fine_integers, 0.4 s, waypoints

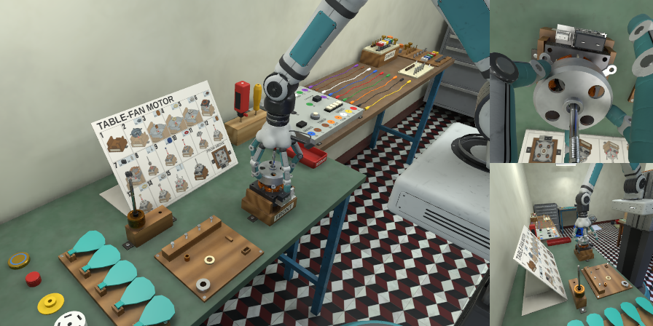R 519 102 143, 0 0 -100, 71 70 0, 80, tips 0 -47 146, 89 -29 145, 29 40 147, -28 39 146, -91 -29 145. Base. Camera 4 819 761, 54 -62 -57, -74 -68 4
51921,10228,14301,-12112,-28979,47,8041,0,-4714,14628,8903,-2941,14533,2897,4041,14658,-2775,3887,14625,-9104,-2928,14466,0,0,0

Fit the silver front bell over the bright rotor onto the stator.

51854,10230,11413,-12084,-28911,27,6580,0,-2606,13974,8868,-2939,14548,1780,2432,14159,-1763,2413,14155,-9151,-2949,14445,-14,-36,-1
